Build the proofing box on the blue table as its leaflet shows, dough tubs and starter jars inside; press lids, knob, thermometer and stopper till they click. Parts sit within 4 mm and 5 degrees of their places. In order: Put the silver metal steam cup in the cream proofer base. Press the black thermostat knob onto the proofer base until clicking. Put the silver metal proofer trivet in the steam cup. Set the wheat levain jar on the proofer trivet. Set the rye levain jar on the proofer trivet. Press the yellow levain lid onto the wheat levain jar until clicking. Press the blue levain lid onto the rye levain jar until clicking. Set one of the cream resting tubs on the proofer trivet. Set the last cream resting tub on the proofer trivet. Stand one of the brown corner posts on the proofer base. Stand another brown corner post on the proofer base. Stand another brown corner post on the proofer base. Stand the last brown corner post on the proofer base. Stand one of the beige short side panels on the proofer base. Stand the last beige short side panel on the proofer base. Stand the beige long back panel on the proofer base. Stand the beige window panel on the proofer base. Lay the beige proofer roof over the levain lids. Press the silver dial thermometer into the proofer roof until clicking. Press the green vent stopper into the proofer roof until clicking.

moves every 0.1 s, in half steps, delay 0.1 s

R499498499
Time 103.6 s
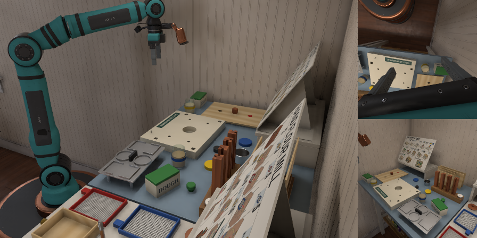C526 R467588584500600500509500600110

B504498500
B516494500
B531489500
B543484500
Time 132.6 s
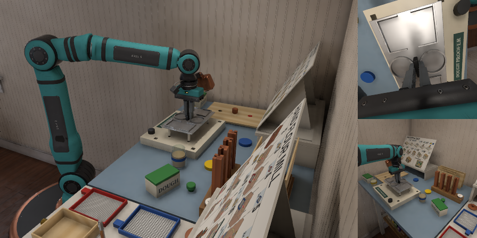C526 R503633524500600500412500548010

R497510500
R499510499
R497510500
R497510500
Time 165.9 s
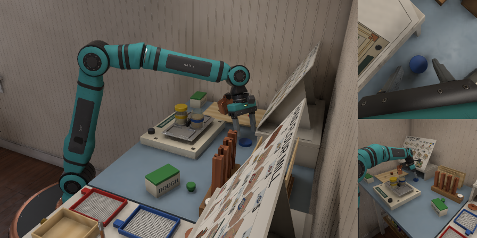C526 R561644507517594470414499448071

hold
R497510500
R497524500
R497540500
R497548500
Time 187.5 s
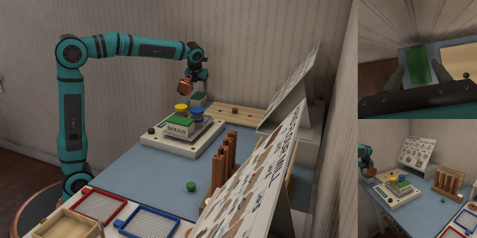C526 R518637613514594532592500461067

R497536497
R497520497
hold
hold
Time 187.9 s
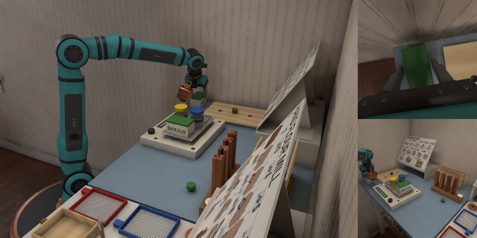C526 R518644613513594532592500461067

R499498499500500500460
R499498499500500500460
R499498499500500500460
R499498499500500500490
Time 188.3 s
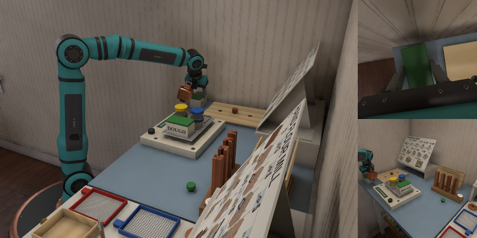C526 R518645613513594532592500461058

R499496499500500500490
R499490499500500500490
R499480499
R497464500
R496452498
R497450497
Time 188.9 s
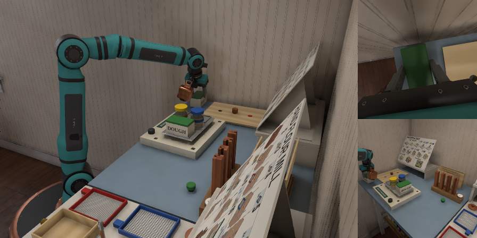C526 R518642613513594532592500461058

R497460497
R499474499
hold
hold
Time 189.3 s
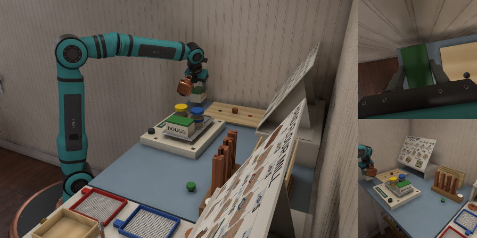C526 R518636613513594532592500461058

hold
R497478497500496500500
R497456497500494500500
R496420493500486500500
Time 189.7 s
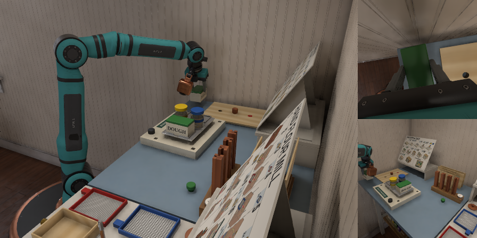C526 R518635613513594532592500462058

R496392487500478500500
R496364471500468500500
R494352454500460500500
R492352432501450499500
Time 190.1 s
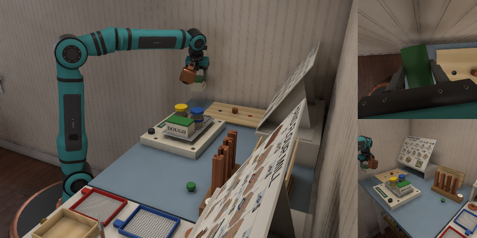C526 R517618610509594533597500474058

R491364409501444499500
R489386386501438499500
R487410369500432500500
R485438355500428500500
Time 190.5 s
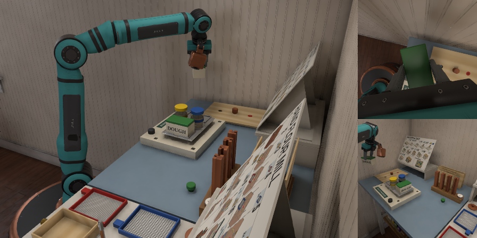C526 R516597595498594534600500506058

R484460348500426500500
R481484342500424500500
R481502342499426501500
R484530345499428501500
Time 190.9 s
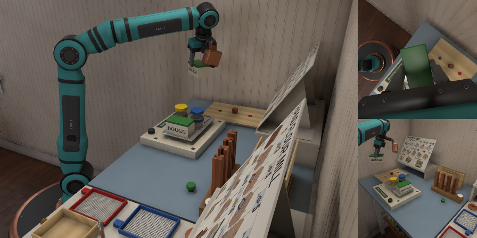C526 R514591571485594531589499546058

R486558353499432501500
R490594372500438500500
R491622395500444500500
R494636427500454500500
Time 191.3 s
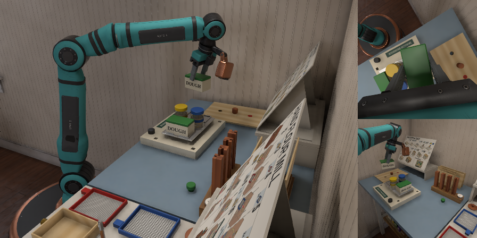C526 R512601548474594523566499575058

R494634454497464500500
R496610477497476500500
R496580490499486499500
R496546496
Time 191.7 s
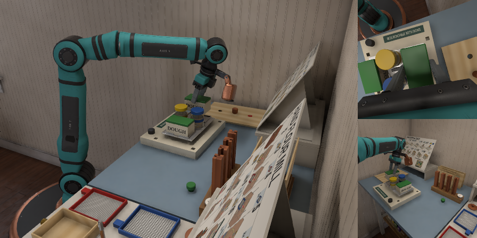C526 R512622541470594517550500587058

hold
hold
hold
hold
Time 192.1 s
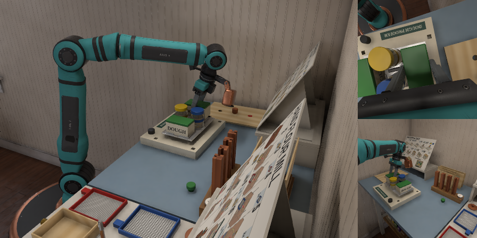C526 R512626541470594517548500587058

hold
hold
hold
R499498501
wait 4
R499498499
R499502499
R499506499
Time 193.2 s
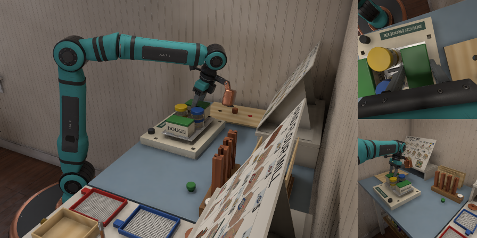C526 R512627541470594517548500587058

R499510499
R497512500
R497512500
R497512500
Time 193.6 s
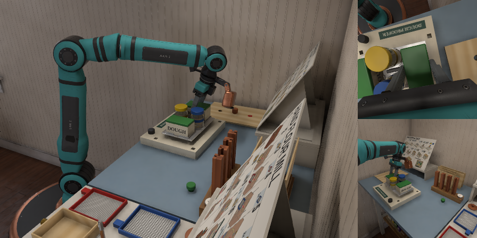C526 R512629541470594517548500587058

hold
hold
R499500499
hold
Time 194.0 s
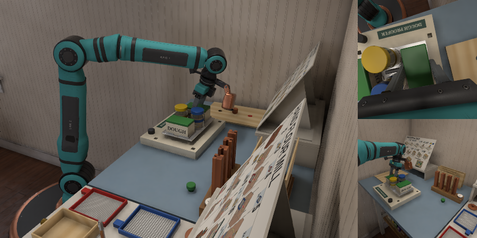C526 R512630541470594517548500587058

hold
R497496500500500500500
hold
hold
hold
R499498499500500500512
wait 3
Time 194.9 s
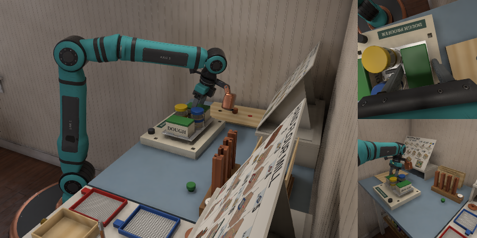C526 R512630541470594517549500587070

R497494500
R497480500
R497458500499498499500
R499424499499494499500
